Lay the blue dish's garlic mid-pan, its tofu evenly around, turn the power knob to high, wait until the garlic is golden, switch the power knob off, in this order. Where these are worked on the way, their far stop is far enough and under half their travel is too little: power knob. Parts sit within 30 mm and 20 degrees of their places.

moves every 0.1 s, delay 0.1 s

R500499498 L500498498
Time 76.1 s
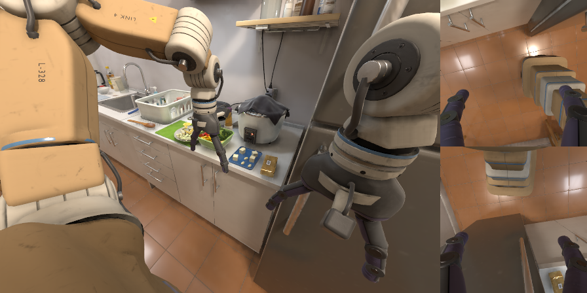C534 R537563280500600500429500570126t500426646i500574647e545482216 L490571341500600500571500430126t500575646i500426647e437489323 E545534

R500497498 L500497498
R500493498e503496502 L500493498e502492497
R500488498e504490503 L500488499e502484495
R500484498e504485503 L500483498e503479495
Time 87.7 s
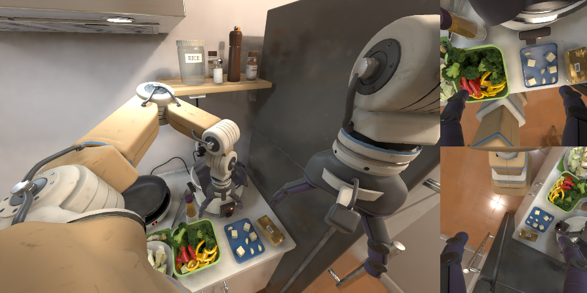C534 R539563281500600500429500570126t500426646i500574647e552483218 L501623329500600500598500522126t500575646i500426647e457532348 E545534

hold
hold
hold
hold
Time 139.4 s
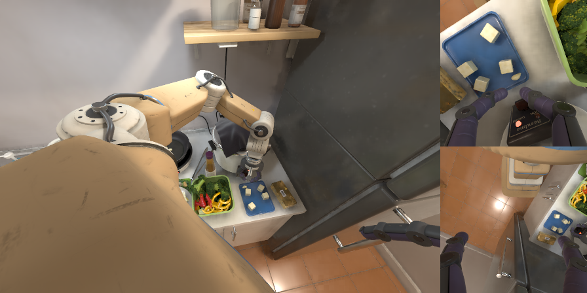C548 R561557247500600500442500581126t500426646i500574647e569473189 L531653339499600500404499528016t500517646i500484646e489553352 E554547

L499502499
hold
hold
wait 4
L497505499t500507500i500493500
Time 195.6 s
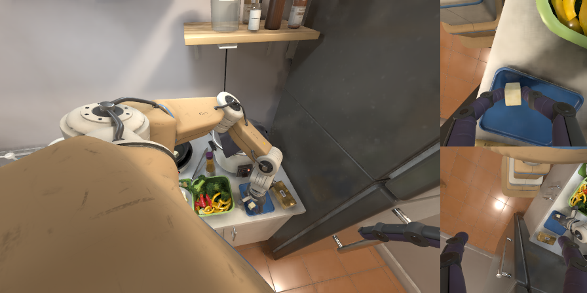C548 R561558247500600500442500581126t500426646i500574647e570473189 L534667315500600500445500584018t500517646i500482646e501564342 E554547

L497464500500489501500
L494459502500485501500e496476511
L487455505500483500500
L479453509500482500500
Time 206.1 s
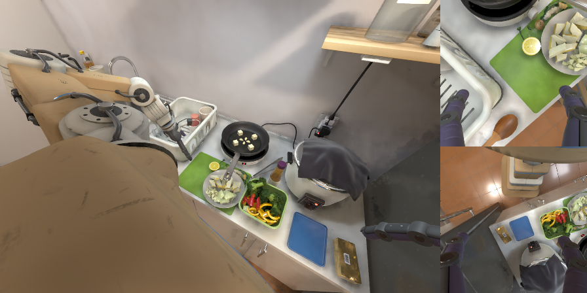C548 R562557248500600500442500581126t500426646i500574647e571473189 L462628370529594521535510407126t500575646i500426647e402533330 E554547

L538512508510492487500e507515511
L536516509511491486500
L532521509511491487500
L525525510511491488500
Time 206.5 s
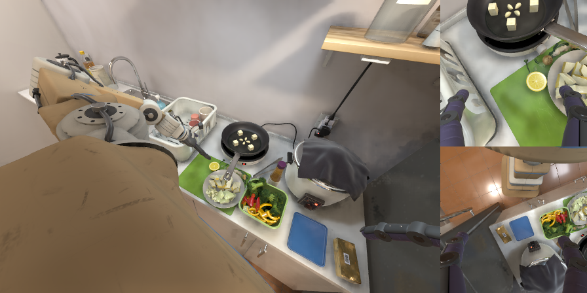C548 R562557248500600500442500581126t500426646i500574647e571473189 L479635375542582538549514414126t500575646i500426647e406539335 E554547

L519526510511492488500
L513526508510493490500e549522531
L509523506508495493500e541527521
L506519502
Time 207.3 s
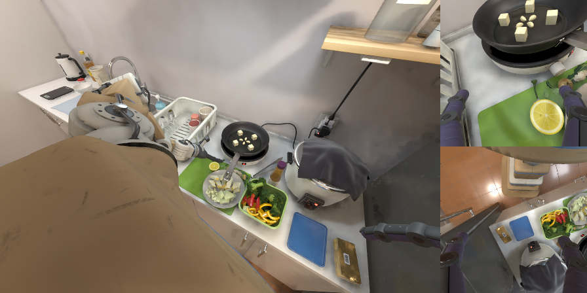C548 R562557247500600500442500581126t500426646i500574647e570473189 L488651381549567556562517424126t500575646i500426647e431553352 E554547

hold
L509501502
L519505506e509509502
L527508509e513513502
L529509510e515514502
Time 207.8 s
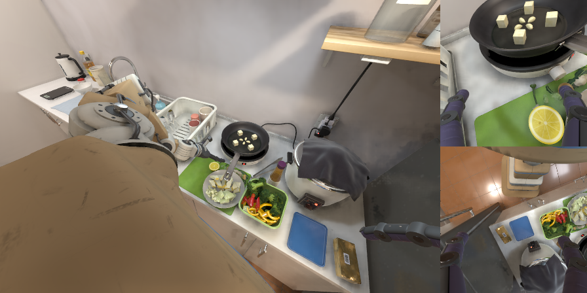C548 R562557247500600500442500581126t500426646i500574647e571473189 L492652383549567556562518424126t500575646i500426647e433555352 E554547

L527507509e514514501
L520506507e509513499
L511507503e506512498
L504508498e504510498
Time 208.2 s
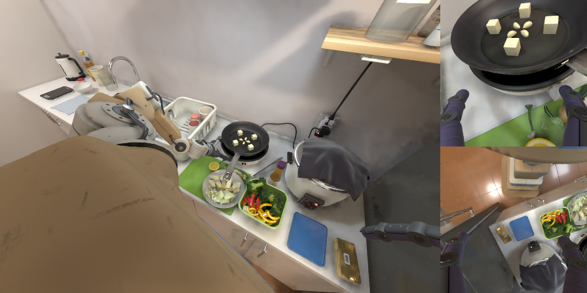C548 R562557247500600500442500581126t500426646i500574647e570473189 L503656387549567556562518424126t500575646i500426647e438561352 E554547

L504506496
L505504496
L506505495
L505507495
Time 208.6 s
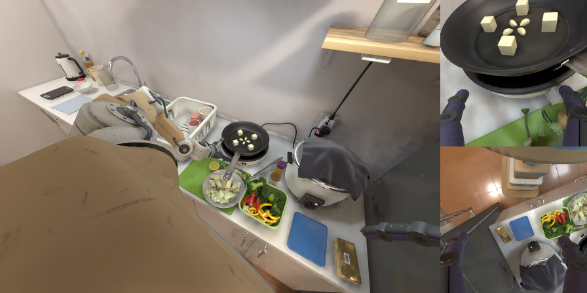C548 R562557247500600500442500581126t500426646i500574647e570473189 L506659387550567555562517424126t500575646i500426647e440564352 E554547

L502508497
L501507497
L504501495t500497502e503506498
L505494495e498502498
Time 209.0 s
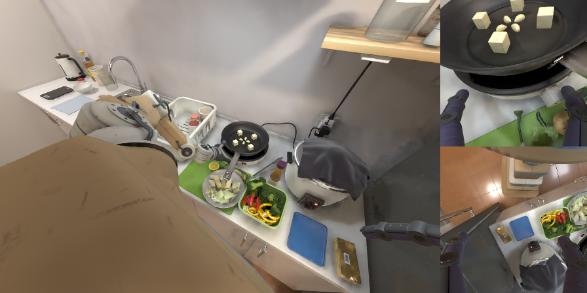C548 R562557248500600500442500581126t500426646i500574647e570473189 L508663386550567555563517424126t500577645i500426647e442567351 E554547

L500485498e491494500
L492479504
L483484509t500501499
L480492510
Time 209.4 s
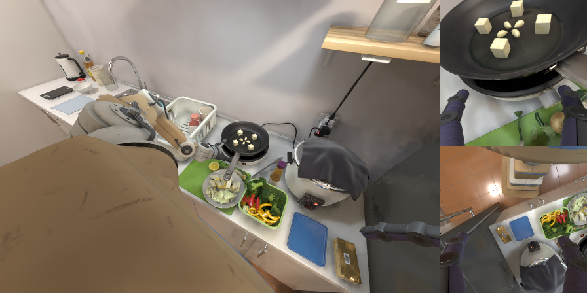C548 R562557247500600500442500581126t500426646i500574647e570473189 L507658386549567556562518424126t500574647i500426647e439565351 E554547

L487501506
L498505500
L505504496
L507502494
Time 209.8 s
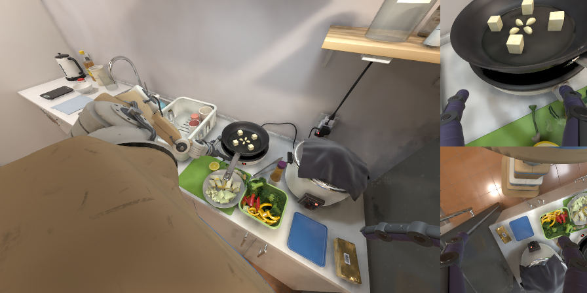C548 R562557247500600500442500581126t500426646i500574647e570473189 L503658389549567556562517424126t500575646i500426647e436563351 E554547

L508503493
L507504494t500499501
L506505495
L505507495
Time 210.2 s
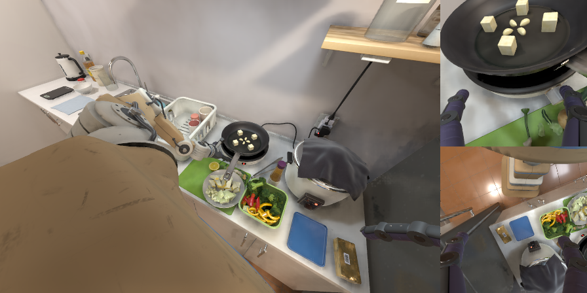C548 R562557248500600500442500581126t500426646i500574647e570473189 L506659387550567555563517424126t500576646i500426647e438565351 E554547

L504508496t500497501
L502507497e503510496
L504502495t500496501
L505495495
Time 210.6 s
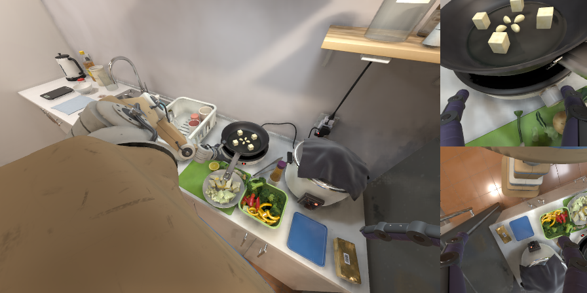C548 R562557248500600500442500581126t500426646i500574647e570473189 L508663386550567555563517424126t500576645i500426647e440569350 E554547

L499488499t500497501
L491482503t500501500
L481480502
L474480498
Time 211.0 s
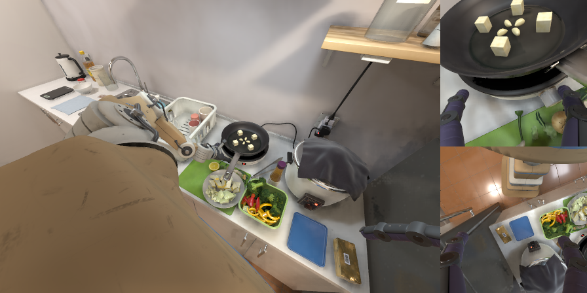C548 R562557247500600500442500581126t500426646i500574647e570473189 L507659386549567556562518424126t500573647i500426647e437566350 E554547

L470483493
L469487489
L472490489
L478492490
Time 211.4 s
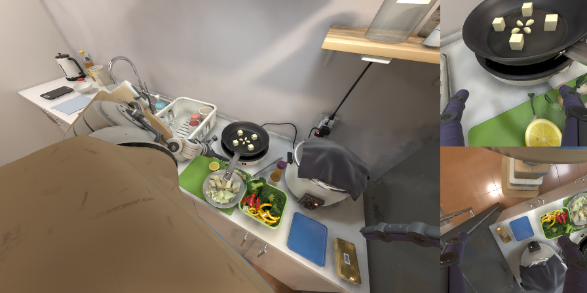C548 R562557247500600500442500581126t500426646i500574647e570473189 L495652384549567556562518424126t500575646i500426647e429558349 E554547

L488495494
hold
hold
hold
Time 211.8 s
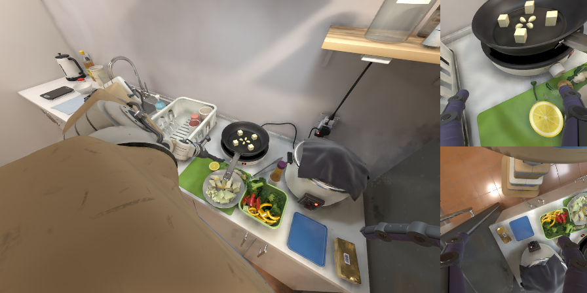C548 R562557247500600500442500581126t500426646i500574647e571473189 L489651381549567556562518424126t500575646i500426647e426555349 E554547

hold
hold
L499498498
L498498498
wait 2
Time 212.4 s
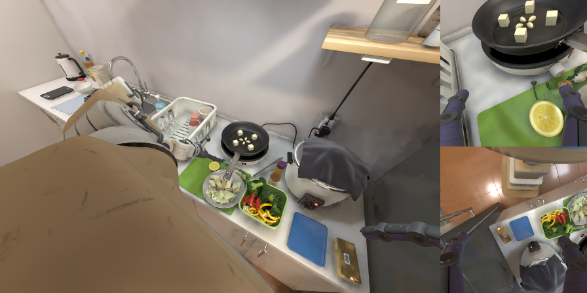C548 R562557247500600500442500581126t500426646i500574647e570473189 L489651381549567556562518424126t500575646i500426647e425555348 E554547

hold
L499489500
L497478500
L495468501
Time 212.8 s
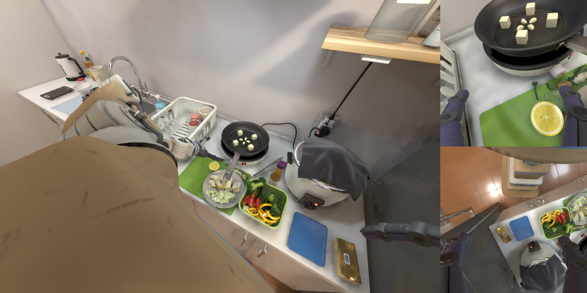C548 R562557247500600500442500581126t500426646i500574647e570473189 L488648382549567556562518424126t500575646i500426647e425554348 E554547

L494462502
L493461502
L494462502
L495468502
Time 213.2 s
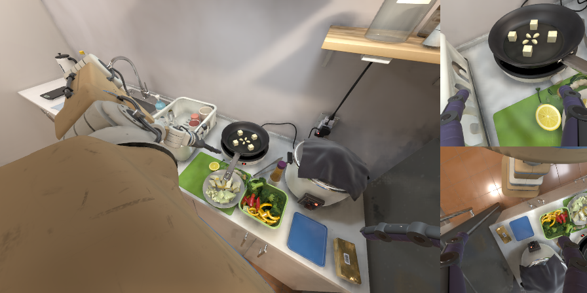C548 R562557247500600500442500581126t500426646i500574647e570473189 L486633383549567556562518424126t500575646i500426647e418541346 E554547

L497476501
L498486500
hold
hold
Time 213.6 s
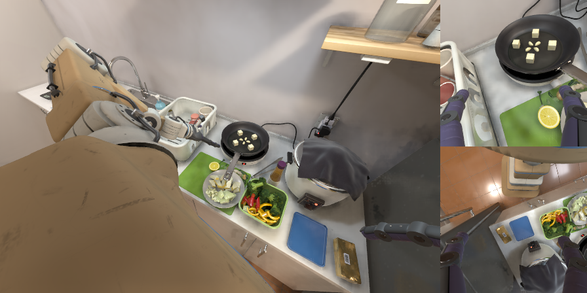C548 R562557247500600500442500581126t500426646i500574647e570473189 L484625384549567556562518424126t500575646i500426647e415533343 E554547

hold
hold
hold
hold
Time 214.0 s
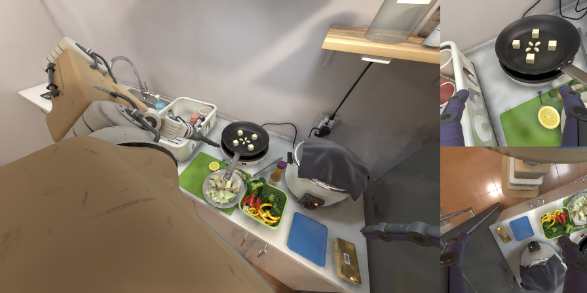C548 R562557247500600500442500581126t500426646i500574647e570473189 L485625384549567556562518424126t500575646i500426647e414533343 E554547

hold
hold
hold
hold
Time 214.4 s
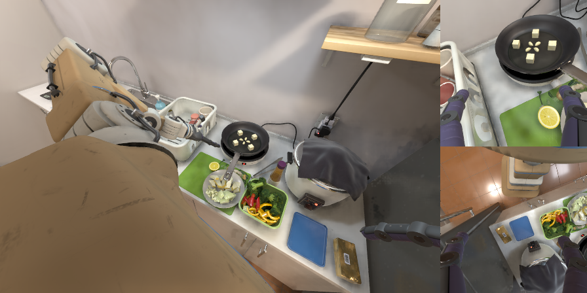C548 R562557247500600500442500581126t500426646i500574647e570473189 L485625384549567556562518424126t500575646i500426647e414533343 E554547

hold
hold
hold
hold
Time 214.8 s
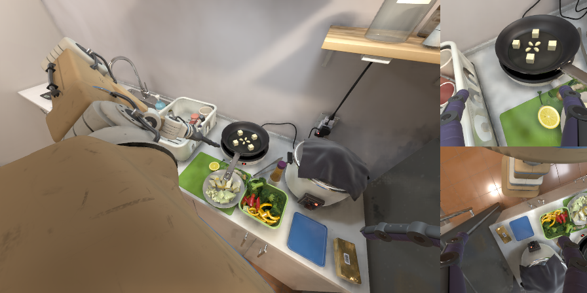C548 R562557247500600500442500581126t500426646i500574647e570473189 L485625384549567556562518424126t500575646i500426647e414533343 E554547

hold
hold
hold
hold
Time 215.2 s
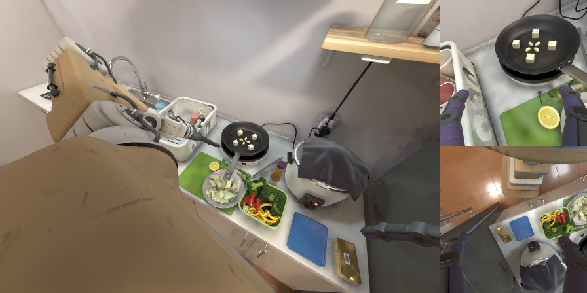C548 R562557247500600500442500581126t500426646i500574647e570473189 L485625384549567556562518424126t500575646i500426647e414533343 E554547

hold
hold
hold
hold
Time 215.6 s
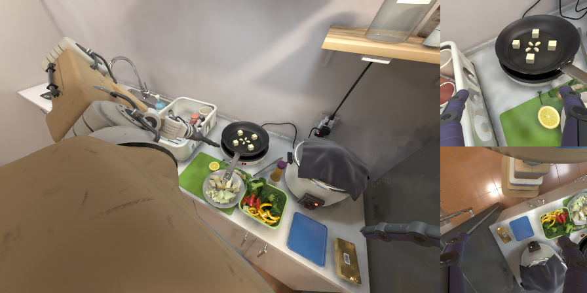C548 R562557247500600500442500581126t500426646i500574647e570473189 L485625384549567556562518424126t500575646i500426647e414533343 E554547

hold
hold
hold
hold
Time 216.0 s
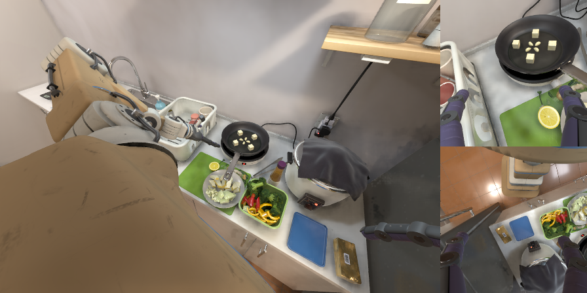C548 R562557247500600500442500581126t500426646i500574647e570473189 L485625384549567556562518424126t500575646i500426647e414533343 E554547

hold
hold
hold
hold
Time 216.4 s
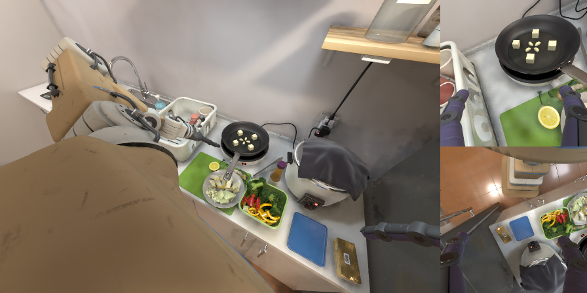C548 R562557247500600500442500581126t500426646i500574647e570473189 L485625384549567556562518424126t500575646i500426647e414533343 E554547

hold
hold
hold
hold
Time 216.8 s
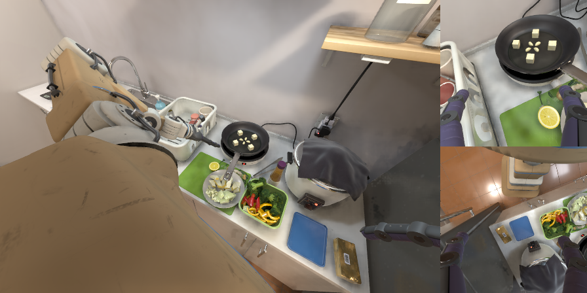C548 R562557247500600500442500581126t500426646i500574647e570473189 L485625384549567556562518424126t500575646i500426647e414533343 E554547

hold
hold
hold
hold
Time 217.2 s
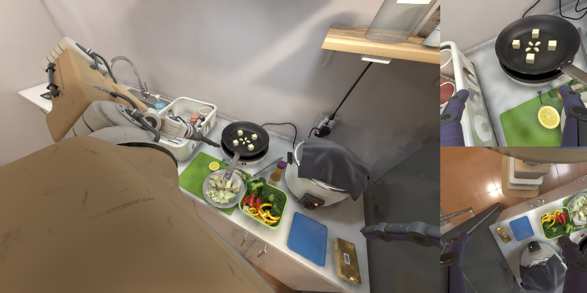C548 R562557247500600500442500581126t500426646i500574647e570473189 L485625384549567556562518424126t500575646i500426647e414533343 E554547

hold
hold
hold
hold
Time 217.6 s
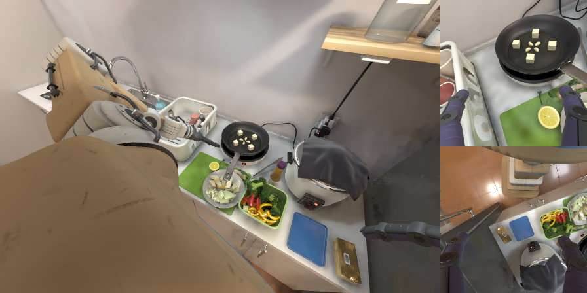C548 R562557247500600500442500581126t500426646i500574647e570473189 L485625384549567556562518424126t500575646i500426647e414533343 E554547

hold
hold
hold
hold
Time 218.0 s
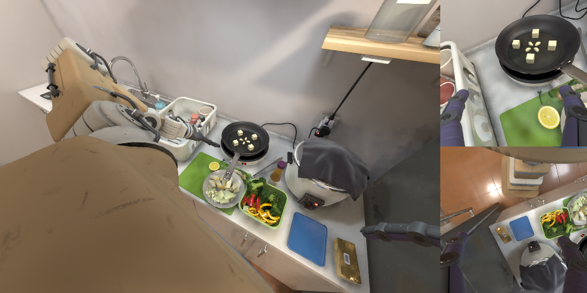C548 R562557247500600500442500581126t500426646i500574647e570473189 L485625384549567556562518424126t500575646i500426647e414533343 E554547

hold
hold
hold
hold
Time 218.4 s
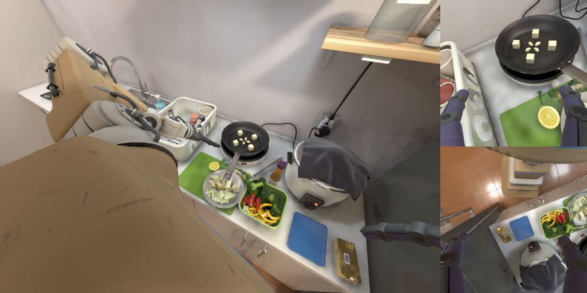C548 R562557247500600500442500581126t500426646i500574647e570473189 L485625384549567556562518424126t500575646i500426647e414533343 E554547

hold
hold
hold
hold
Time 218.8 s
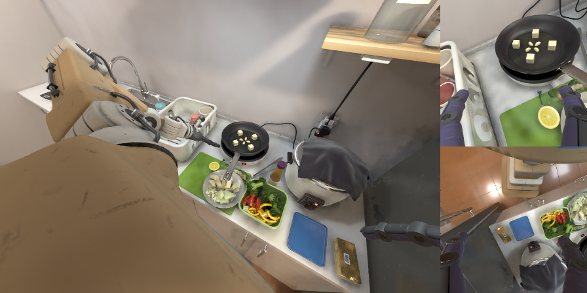C548 R562557247500600500442500581126t500426646i500574647e570473189 L485625384549567556562518424126t500575646i500426647e414533343 E554547

hold
hold
hold
hold
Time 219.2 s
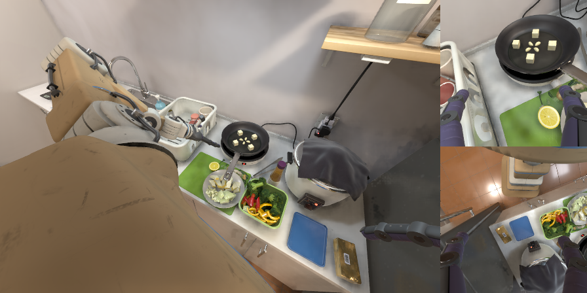C548 R562557247500600500442500581126t500426646i500574647e570473189 L485625384549567556562518424126t500575646i500426647e414533343 E554547

hold
hold
hold
hold
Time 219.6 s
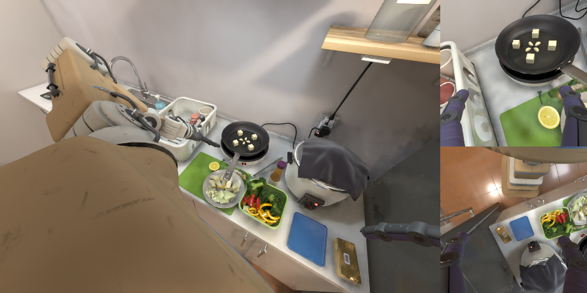C548 R562557247500600500442500581126t500426646i500574647e570473189 L485625384549567556562518424126t500575646i500426647e414533343 E554547

hold
hold
hold
hold
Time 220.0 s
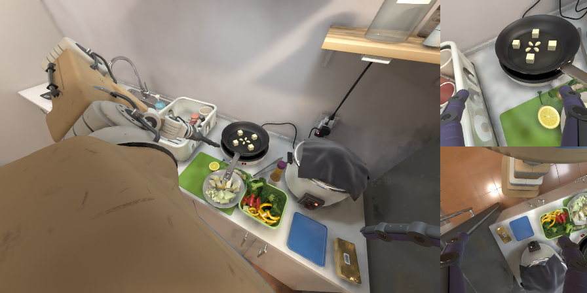C548 R562557247500600500442500581126t500426646i500574647e570473189 L485625384549567556562518424126t500575646i500426647e414533343 E554547

hold
hold
hold
hold
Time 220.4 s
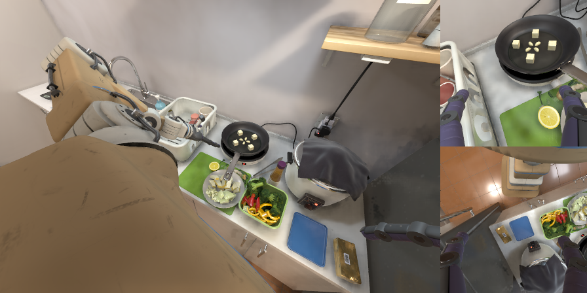C548 R562557247500600500442500581126t500426646i500574647e570473189 L485625384549567556562518424126t500575646i500426647e414533343 E554547

hold
hold
hold
hold
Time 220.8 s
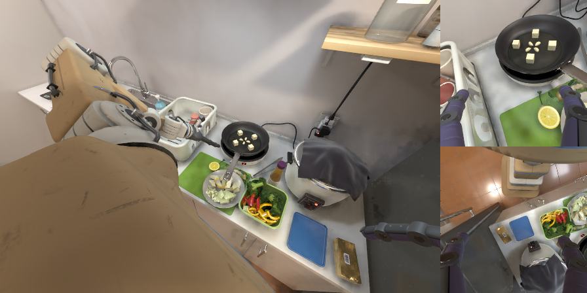C548 R562557247500600500442500581126t500426646i500574647e570473189 L485625384549567556562518424126t500575646i500426647e414533343 E554547

hold
hold
hold
hold
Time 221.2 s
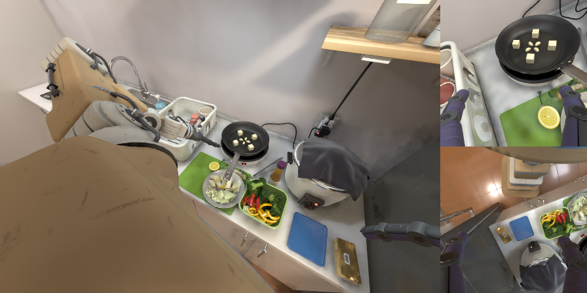C548 R562557247500600500442500581126t500426646i500574647e570473189 L485625384549567556562518424126t500575646i500426647e414533343 E554547

hold
hold
hold
hold
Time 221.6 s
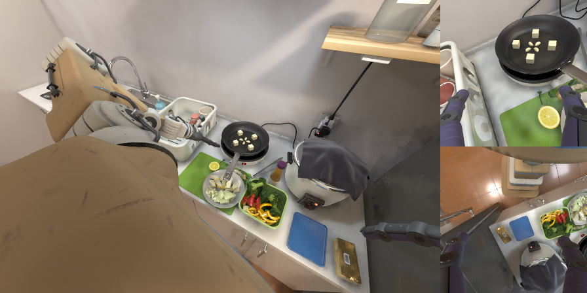C548 R562557247500600500442500581126t500426646i500574647e570473189 L485625384549567556562518424126t500575646i500426647e414533343 E554547

hold
hold
hold
hold
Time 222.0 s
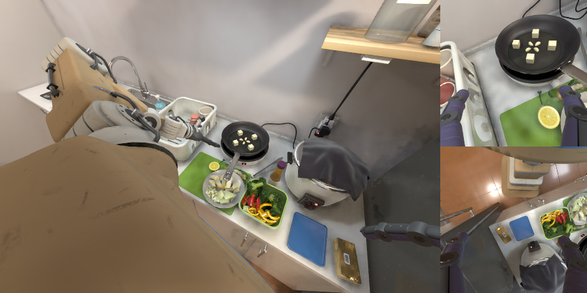C548 R562557247500600500442500581126t500426646i500574647e570473189 L485625384549567556562518424126t500575646i500426647e414533343 E554547

hold
hold
hold
hold
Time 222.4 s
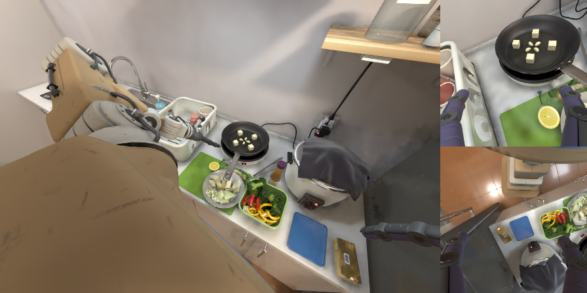C548 R562557247500600500442500581126t500426646i500574647e570473189 L485625384549567556562518424126t500575646i500426647e414533343 E554547

hold
hold
hold
hold
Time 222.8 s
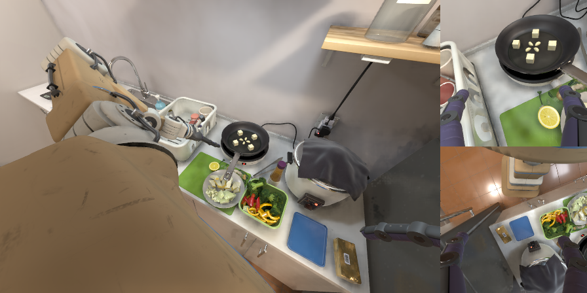C548 R562557247500600500442500581126t500426646i500574647e570473189 L485625384549567556562518424126t500575646i500426647e414533343 E554547

hold
hold
hold
hold
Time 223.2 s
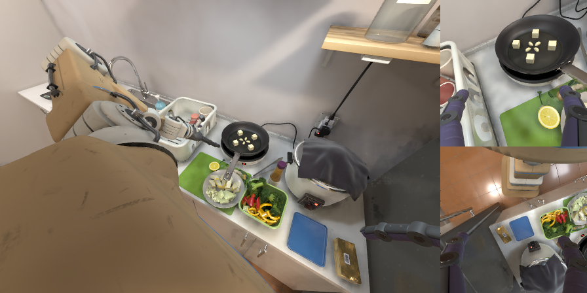C548 R562557247500600500442500581126t500426646i500574647e570473189 L485625384549567556562518424126t500575646i500426647e414533343 E554547

hold
hold
hold
hold
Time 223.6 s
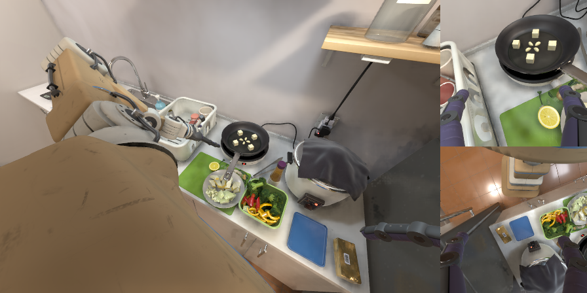C548 R562557247500600500442500581126t500426646i500574647e570473189 L485625384549567556562518424126t500575646i500426647e414533343 E554547

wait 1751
L504505500
L509513501
L513521502
L515526502
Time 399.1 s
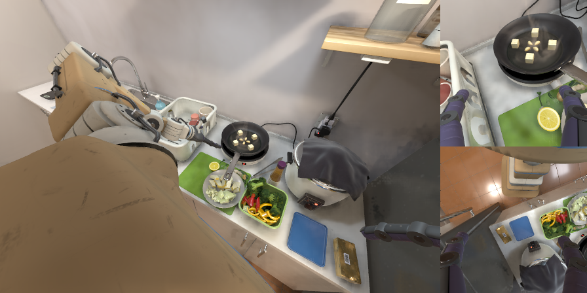C548 R562557247500600500442500581126t500426646i500574647e571473189 L486628385549567556562518424126t500575646i500426647e416536345 E554547

L518531503
L520535503
L522536504
L522535503e527534506
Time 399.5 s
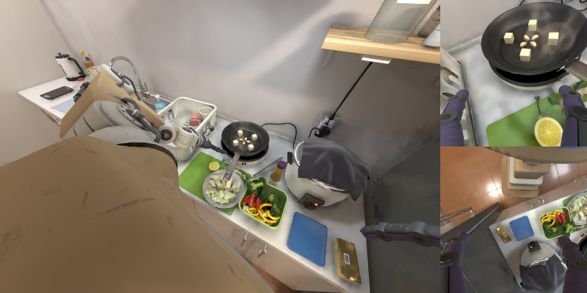C548 R562557247500600500442500581126t500426646i500574647e570473189 L494642387549567556562517424126t500575646i500426647e424550349 E554547

L520529500
L520523497
L517516493
L513509492
